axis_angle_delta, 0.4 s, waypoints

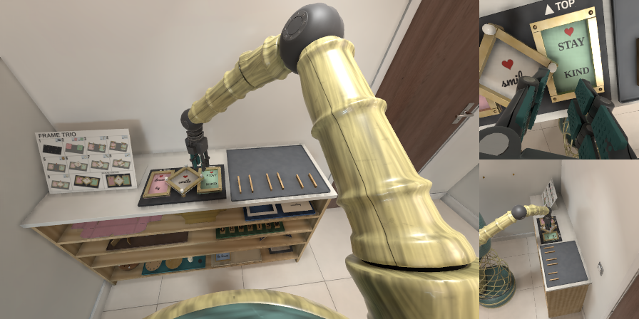R 793 73 149, 1 0 -100, -53 -85 0, 36. Base. Head -9 40. Camera 134 -13 720, 75 -11 -65, -15 -99 0

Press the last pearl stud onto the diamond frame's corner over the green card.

position: -4.2 -2.0 5.2; rotation: -0.07 0.98 -0.19 0.3; gripper: 6.0
base: 0.0 0.0 0.0
head: 0.1 0.0
